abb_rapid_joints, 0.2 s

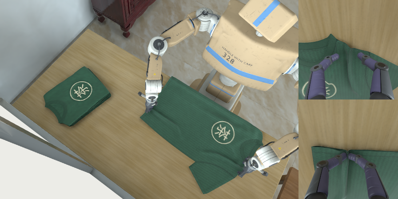R joints 89 28 -108 65 -71 6 -52, 474 -309 796, 0 0 -100, -100 0 0, 0, tips 0 -11 144, 0 6 144. L joints 91 26 -110 60 -72 10 -55, 488 312 812, 0 0 -100, 100 0 0, 48, tips 0 33 146, 0 -32 146. Torso joints 473. Base. Camera 906 -40 2117, -33 -22 -92, -56 83 1
T_ROB_R: MoveAbsJ [88.8,27.7,-108.2,64.5,-71.1,5.7,-51.8], vmax, fine, tool0;
T_ROB_R: g_MoveTo 0.3;
T_ROB_R: Set_thumb [0.0,-10.8,143.8];
T_ROB_R: Set_index [0.0,6.0,143.6];
T_ROB_L: MoveAbsJ [91.2,25.7,-109.9,59.8,-71.9,9.5,-54.5], vmax, fine, tool0;
T_ROB_L: g_MoveTo 48.2;
T_ROB_L: Set_thumb [0.0,32.6,146.3];
T_ROB_L: Set_index [0.0,-32.2,146.5];
Set_torso [472.6];
Set_base [0.0,0.0,0.0];

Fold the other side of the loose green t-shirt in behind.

T_ROB_R: g_MoveTo 0.0;
T_ROB_R: Set_thumb [0.0,8.1,133.8];
T_ROB_R: Set_index [0.0,-21.0,126.6];
T_ROB_L: MoveAbsJ [90.7,25.4,-110.1,59.2,-71.4,9.5,-54.7], vmax, fine, tool0;
T_ROB_L: g_MoveTo 51.3;
T_ROB_L: Set_thumb [0.0,34.2,146.3];
T_ROB_L: Set_index [0.0,-34.1,146.5];
Set_base [0.2,0.0,0.0];
